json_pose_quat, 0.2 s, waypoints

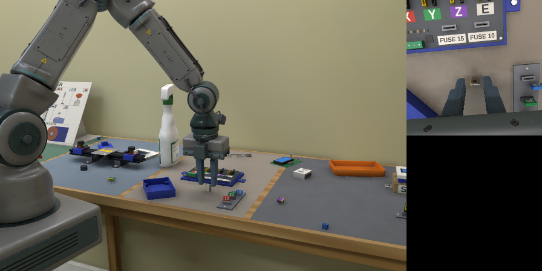R 454 -217 30, 10 2 -100, 17 -99 0, 24. Base. Camera -357 -737 382, 81 53 -23, 55 -84 -1
{"arm": {"position": [0.454, -0.217, 0.030], "rotation": [0.005, -0.995, -0.083, -0.050], "gripper": 0.024}, "base": [0.000, 0.000, 0.000]}

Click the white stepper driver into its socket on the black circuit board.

{"arm": {"position": [0.448, -0.218, 0.029], "rotation": [0.017, -0.976, -0.081, -0.199]}, "base": [0.000, 0.000, 0.001]}
